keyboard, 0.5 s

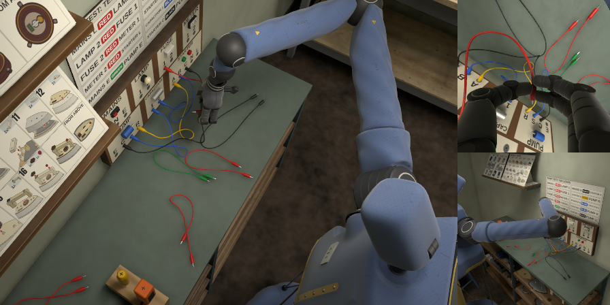R 5 1269 853, -19 98 6, 15 9 -98, 1, tips 0 -13 159, 15 7 160, -15 12 160. Base. Camera 1489, 6 87 48, 100 -7 0

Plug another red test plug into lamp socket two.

> a49 r47 s4 k5 e35 j3 x1
